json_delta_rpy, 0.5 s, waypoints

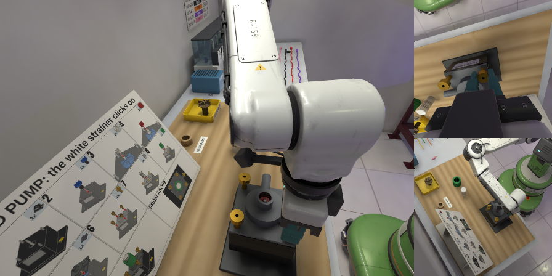R 621 248 140, 0 0 -100, 13 99 0, 25. Base. Camera 691 446 494, 23 -74 -63, -97 -21 -10

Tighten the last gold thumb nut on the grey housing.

{"arm": {"position": {"x": -0.6, "y": -0.5, "z": -0.4}, "rotation": {"roll": 0.0, "pitch": 0.0, "yaw": -29.5}, "grip": 0.12}, "base": {"forward": -0.1, "left": 0.0, "turn_left": 0.0}}
